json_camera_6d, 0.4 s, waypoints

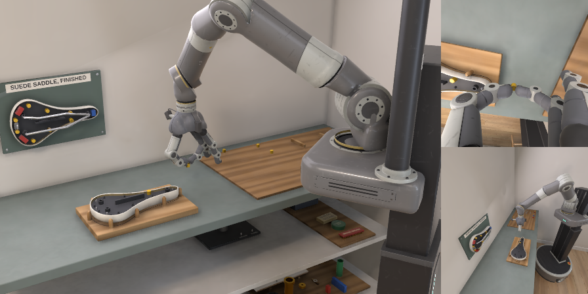R -100 50 1784, 1 93 37, 77 -24 59, 4, tips 0 -16 158, 30 99 175, 0 11 160, -30 95 176. Base. Camera 803, -1 -93 -37
{"arm": {"position": [-0.100, 0.050, 1.784], "rotation": [-0.637, -0.282, 0.718, 0.771, -0.244, 0.588], "gripper": 0.004, "thumb": [0.000, -0.016, 0.158], "index": [0.030, 0.099, 0.175], "middle": [0.000, 0.011, 0.160], "ring": [-0.030, 0.095, 0.176]}, "base": [0.000, 0.000, 0.000]}

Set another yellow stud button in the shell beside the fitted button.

{"arm": {"position": [-0.169, 0.083, 1.703], "rotation": [-0.698, -0.259, 0.668, 0.717, -0.261, 0.647], "gripper": 0.000, "thumb": [0.000, -0.011, 0.155], "index": [0.030, 0.099, 0.175], "middle": [0.000, 0.003, 0.156], "ring": [-0.030, 0.095, 0.177]}, "base": [0.000, 0.000, 0.000]}
